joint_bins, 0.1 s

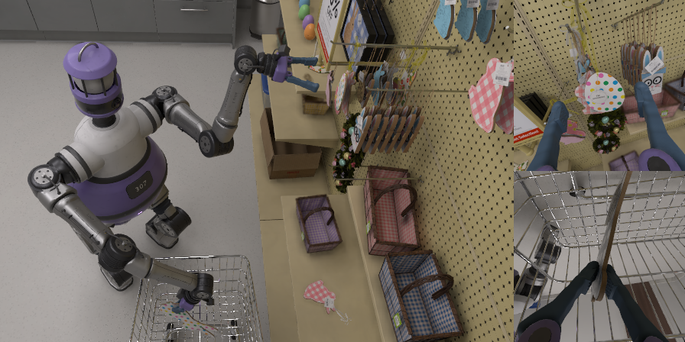R joints 78 1 -126 40 -76 86 15, 537 -185 664, -31 -39 -87, 44 -87 23, 3. L joints 100 -11 22 85 128 86 -16, 547 437 1441, 78 61 -14, 61 -79 0, 100. Torso joints 156. Camera 1007 -469 2306, -33 48 -81, 76 65 8

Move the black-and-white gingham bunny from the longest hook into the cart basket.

126 127 128 125 127 127 127 0 128 128 128 128 128 128 128 255 128
